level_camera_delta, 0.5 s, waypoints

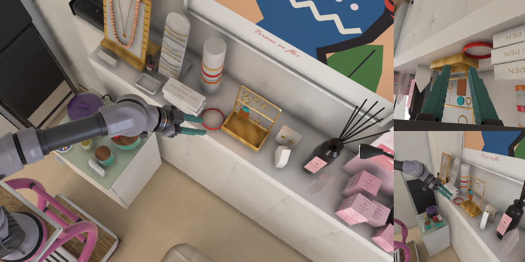R 40 1018 399, 75 64 14, -18 0 98, 28. Camera 1088, 3 94 35, 100 -3 0

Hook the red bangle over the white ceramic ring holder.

R525530513
